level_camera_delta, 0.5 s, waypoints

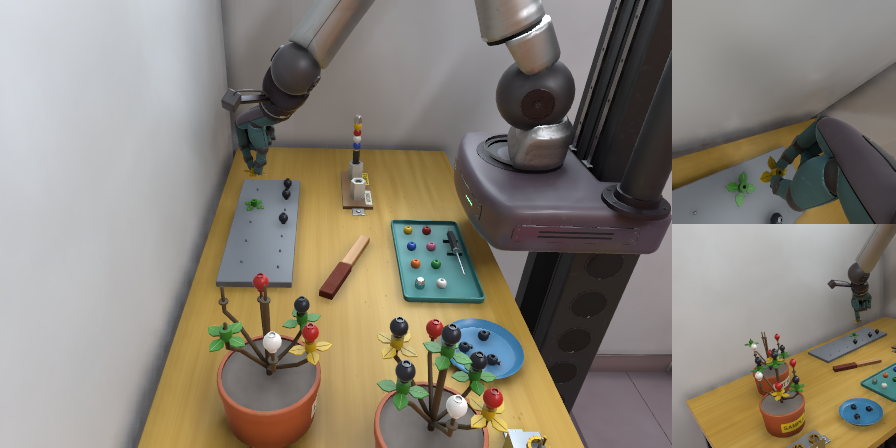R -139 436 868, 0 100 0, -64 0 77, 0, tips 15 35 124, 16 56 125, 7 44 65, -10 41 58, -21 40 52. Camera 522, 2 54 84, 100 -3 0

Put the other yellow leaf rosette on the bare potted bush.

R510440370499466500501t501512496i502488495m500501498r499502498l500502498
